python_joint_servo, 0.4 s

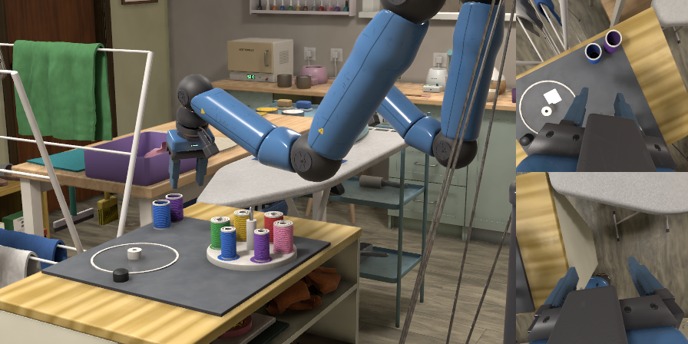R joints 17 2 123 6 -105 -14, 474 -312 143, 35 -1 -94, -1 -100 0, 94. L joints -8 26 88 10 -95 -27, 636 94 143, 29 -22 -93, -61 -79 0, 50. Torso joints 782. Base. Camera -383 1543 604, 48 -84 -24, -87 -50 -1
right.servo_j([0.292, 0.029, 2.141, 0.097, -1.828, -0.241])
right.gripper.move(0.094)
left.servo_j([-0.147, 0.451, 1.542, 0.176, -1.662, -0.470])
left.gripper.move(0.050)
torso.move(0.782)
base.move(0.000, 0.000, 0.000)

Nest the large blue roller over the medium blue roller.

left.servo_j([-0.163, 0.716, 1.015, 0.200, -1.432, -0.605])
